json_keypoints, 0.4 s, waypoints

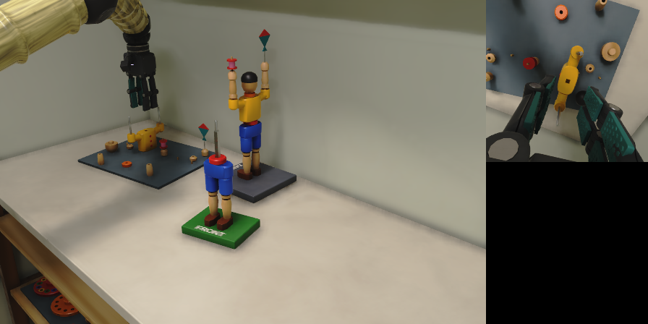R 949 -53 159, 0 0 -100, 13 99 0, 42. Base. Camera -173 -1106 598, 78 49 -39, 52 -85 -3
{"arm": {"points": [948.7, -53.4, 279.5, 944.8, -83.9, 159.4, 952.7, -22.4, 159.6]}, "base": [0.0, 0.0, 0.000]}

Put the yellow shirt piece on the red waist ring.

{"arm": {"points": [947.8, -51.5, 184.1, 943.5, -82.1, 64.1, 951.3, -20.6, 64.1]}, "base": [-0.1, 0.1, 0.000]}
